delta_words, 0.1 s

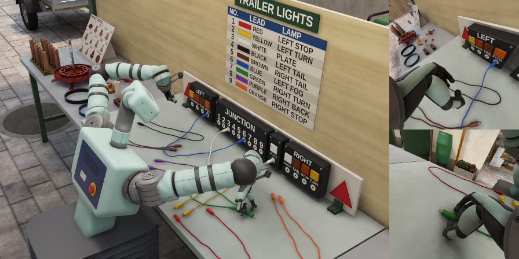R 206 1114 1295, 31 87 -38, -77 0 -64, 16, tips 14 20 90, 14 59 91, 5 37 62. L -95 926 1863, 44 90 -7, 38 -26 -89, 12, tips 15 -22 90, 14 -57 91, 5 -37 62. Base. Camera 1918, 0 50 87, 100 0 0

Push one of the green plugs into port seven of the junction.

R right 2 down 7 near 3 tipaway 0 close 4t500501500i500495500m500500501 L right 0 close 1t500500500i500500500m500500501
